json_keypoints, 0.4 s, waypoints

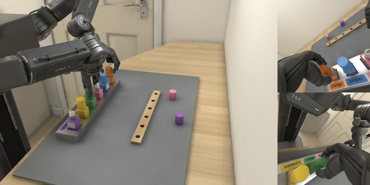R 420 -32 95, 0 -1 -100, -58 82 -1, 34, tips 13 16 104, 20 63 105, 5 62 105, -8 34 55, -17 33 50. L 417 146 95, -1 -1 -100, -96 -29 2, 34, tips 13 -16 105, 20 -63 105, 5 -62 105, -8 -34 55, -18 -33 49. Base. Camera 786 -661 499, -25 83 -51, 96 27 -3
{"right": {"points": [420.2, -30.6, 214.8, 435.6, -54.1, 95.1, 404.7, -10.1, 94.5], "thumb": [12.7, 16.2, 104.5], "index": [20.0, 62.8, 105.1], "middle": [5.5, 62.3, 105.3], "ring": [-8.0, 33.5, 55.1], "little": [-17.4, 32.6, 50.2]}, "left": {"points": [418.8, 148.1, 214.8, 391.7, 138.7, 95.3, 443.1, 154.0, 94.4], "thumb": [12.9, -16.2, 104.6], "index": [20.3, -62.5, 105.5], "middle": [5.5, -62.4, 105.2], "ring": [-8.4, -33.9, 55.3], "little": [-18.2, -33.3, 49.5]}, "base": [0.0, 0.0, 0.000]}

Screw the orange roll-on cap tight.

{"right": {"points": [419.4, -31.0, 215.0, 433.9, -44.3, 95.1, 405.3, -18.4, 95.0], "thumb": [12.8, 24.1, 104.5], "index": [20.0, 55.6, 105.1], "middle": [5.5, 53.3, 105.4], "ring": [-8.0, 34.0, 54.3], "little": [-17.7, 33.0, 49.7]}, "left": {"points": [418.0, 147.6, 216.1, 406.4, 140.8, 96.0, 430.2, 154.4, 96.1], "thumb": [13.0, -24.5, 104.6], "index": [20.3, -51.7, 105.5], "middle": [5.5, -53.5, 105.3], "ring": [-8.4, -33.9, 55.6], "little": [-17.3, -32.4, 50.4]}}
